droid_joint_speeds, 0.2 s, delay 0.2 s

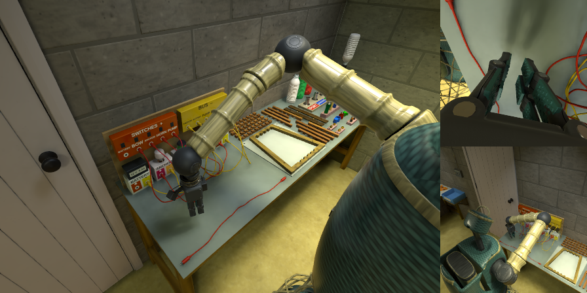R joints 109 -1 64 104 -75 -63 24, 542 238 86, -1 -5 -100, 96 -30 0, 20. Torso joints 621. Camera 99 458 762, 63 -46 -63, -59 -81 1

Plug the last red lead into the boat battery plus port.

[-0.04, -0.24, 0.10, 0.12, -0.15, 0.00, -0.25, 0.82, -0.007]
